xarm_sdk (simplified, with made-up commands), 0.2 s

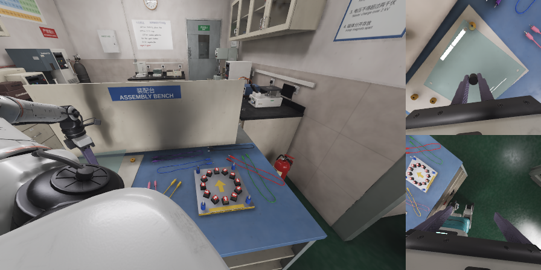R 335 -163 525, 0 0 -100, 0 -100 0, 128. L -17 767 113, 0 0 -100, 37 -93 0, 25. Base. Head 54 32. Camera 123 73 576, 50 68 -53, 81 -59 0
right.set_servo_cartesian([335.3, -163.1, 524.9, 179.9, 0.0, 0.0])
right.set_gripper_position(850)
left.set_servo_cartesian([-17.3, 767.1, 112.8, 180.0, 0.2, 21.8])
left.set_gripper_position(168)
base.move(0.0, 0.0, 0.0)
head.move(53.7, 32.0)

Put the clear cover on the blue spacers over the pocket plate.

right.set_servo_cartesian([335.3, -163.6, 524.8, 180.0, 0.0, 0.0])
left.set_servo_cartesian([27.2, 761.7, 113.8, 180.1, 0.3, 21.4])
left.set_gripper_position(1)
